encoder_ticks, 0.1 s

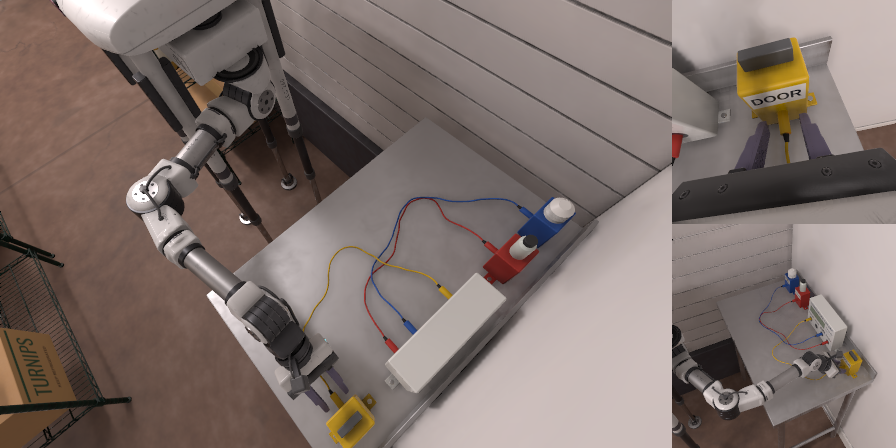R joints 76 94 -92 85 -100 43 18, 886 -332 52, 73 -6 -68, -6 -100 2, 40. Torso joints 581. Base. Camera 920 -255 803, -37 23 -90, 69 72 -10
2911,3122,1006,3012,915,2540,2249,40,581,0,0,2048

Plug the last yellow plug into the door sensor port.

2939,3143,1024,3046,931,2558,2254,40,581,0,0,2048
